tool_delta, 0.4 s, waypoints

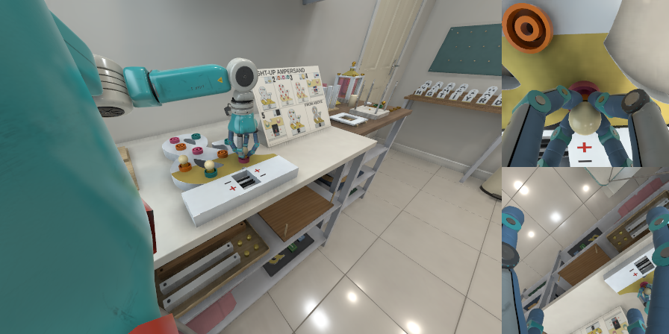R 186 -64 120, 0 100 0, -62 0 78, 126, tips 0 -73 123, 72 0 123, 0 72 123, -72 0 123. L -22 257 456, 0 100 1, 20 -1 98, 14, tips 0 13 121, 13 0 121, 0 -15 122, -14 0 122. Base. Head 52 34. Camera 319, 0 57 82, 100 0 0

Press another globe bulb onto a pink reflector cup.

R501500500 L500500516501501500486t500483489i474499482m499529480r529499480 E499499
